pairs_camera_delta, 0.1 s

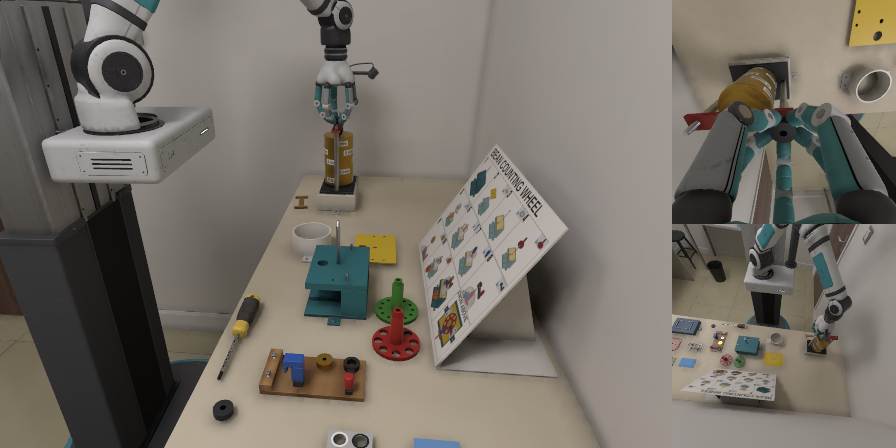R 1 -289 1182, 1 90 43, -90 19 -39, 22, tips 0 -20 145, 18 -6 145, 11 15 145, -11 15 145, -19 -7 146. Base. Camera 525, -1 -90 -44

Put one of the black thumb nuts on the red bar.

position x=+0 y=+3 z=+1 rotation rx=+0.0 ry=+0.1 rz=+0.0 grip=-15 thumb thumb_x=+0 thumb_y=+14 thumb_z=-8 index index_x=-22 index_y=+4 index_z=-13 middle middle_x=-16 middle_y=-17 middle_z=-15 ring ring_x=+14 ring_y=-17 ring_z=-13 little little_x=+22 little_y=+8 little_z=-14 | base forward=+0 left=+0 turn_left=+0.0
